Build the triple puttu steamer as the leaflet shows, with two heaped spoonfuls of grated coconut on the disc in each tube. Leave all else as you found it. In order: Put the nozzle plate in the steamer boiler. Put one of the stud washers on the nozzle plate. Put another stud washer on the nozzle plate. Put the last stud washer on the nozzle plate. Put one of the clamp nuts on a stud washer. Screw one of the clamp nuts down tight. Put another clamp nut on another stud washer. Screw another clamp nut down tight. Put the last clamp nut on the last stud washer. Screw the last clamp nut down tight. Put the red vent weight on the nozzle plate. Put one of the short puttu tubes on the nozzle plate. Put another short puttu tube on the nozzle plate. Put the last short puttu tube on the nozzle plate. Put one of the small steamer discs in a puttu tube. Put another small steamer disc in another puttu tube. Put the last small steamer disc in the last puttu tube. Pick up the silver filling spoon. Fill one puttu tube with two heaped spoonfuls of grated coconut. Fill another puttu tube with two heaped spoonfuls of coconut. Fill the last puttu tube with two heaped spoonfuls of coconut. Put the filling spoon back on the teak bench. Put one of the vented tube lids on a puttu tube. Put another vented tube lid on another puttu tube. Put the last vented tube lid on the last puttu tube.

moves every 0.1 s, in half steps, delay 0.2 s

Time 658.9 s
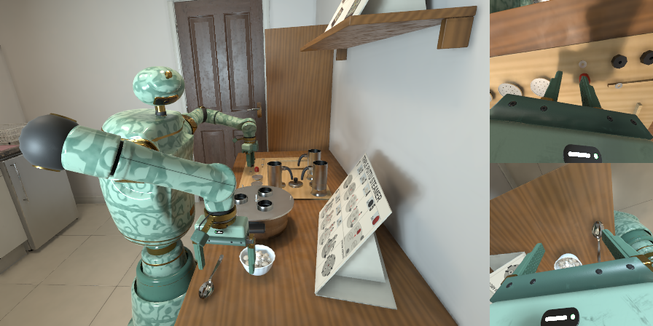C520 R483611376500600500402500517110e421525355 L499631604499600499539501592034e433557623

L498510506502498498500
hold
hold
L500500500
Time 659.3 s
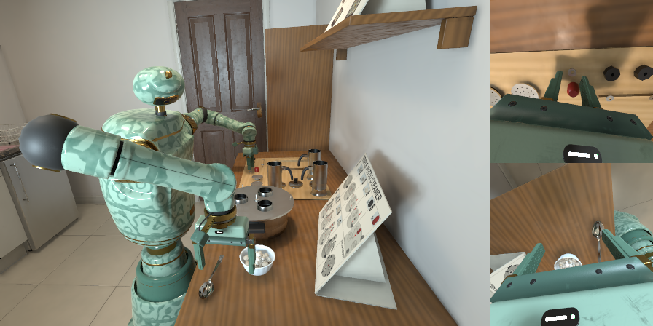C520 R483611376500600500401500517110e421525355 L499635607500600500535500594034e433557623

hold
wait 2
L498512502
L496526504
L496528502
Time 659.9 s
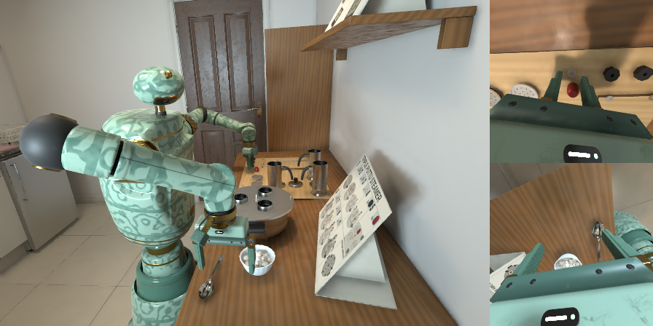C520 R483611376500600500401500517110e421525355 L499636607500600500535500594034e433557623

L498520500
L500510500
hold
hold
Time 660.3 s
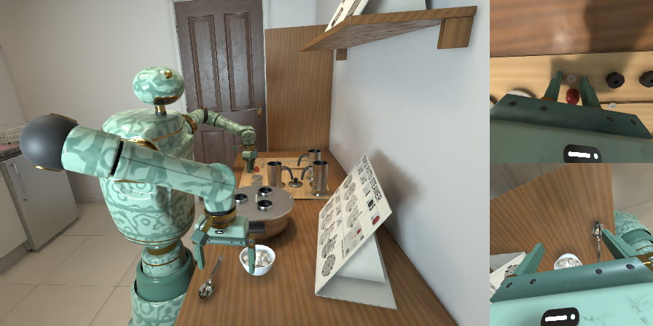C520 R482611375500600500401500517110e421525355 L499640608500600500535499594034e434558623

L500502500
L500500500498500500466
hold
hold
hold
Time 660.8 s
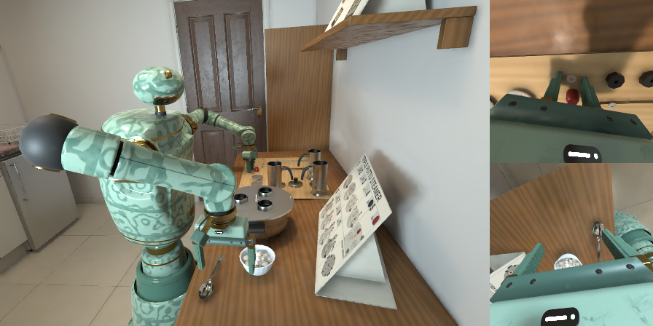C520 R483611376500600500402500517110e421525355 L499640608500600500535500594017e434558623

hold
hold
L500466500
L500432498500504500500
L504414480500522500500
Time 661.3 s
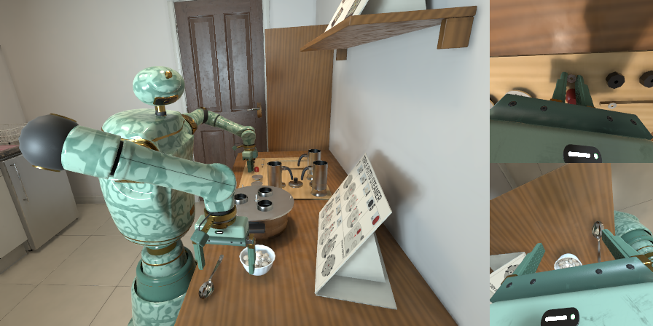C520 R483611376500600500402500517110e421525355 L499635608500600500535500594017e433557623

L509414457500542502500
L518416427500560502500
L520424403500568500500
L519436385500572500500
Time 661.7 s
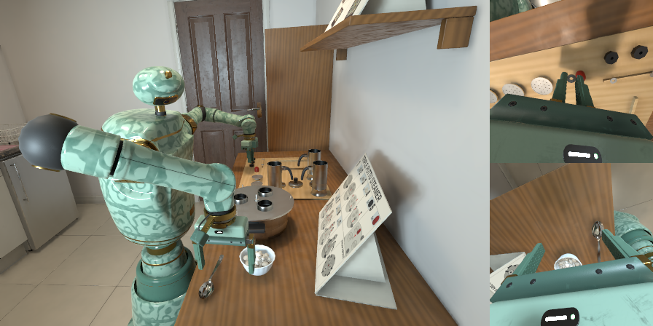C520 R483611376500600500402500517110e421525355 L501620599500600500559500581017e434556623

L518450375500572500500
L516462369498572500500
L513470367498572500500
L507476366500572500500
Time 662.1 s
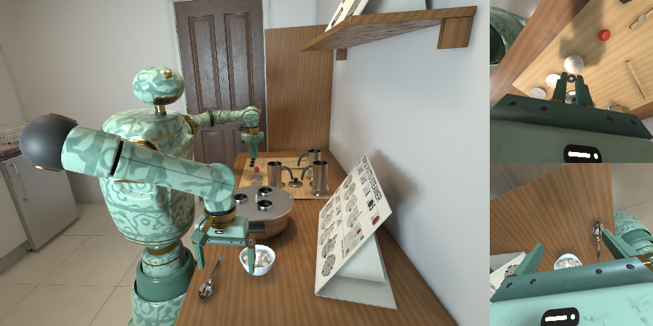C520 R483611376500600500401500517110e421525355 L505608573500600500592500540017e451566619

L505478366500570500500
L501482366500570500500
L499486365498570500500
L495490365498570500500
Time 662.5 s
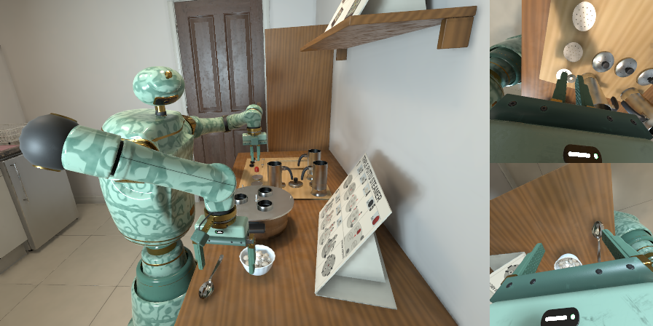C520 R483611376500600500401500517110e421525355 L506604544500600501599500488017e475569606

L491492365498570500500
L487494365498572500500
L485496364498570500500e565492383
L481498364498570500500e554492378
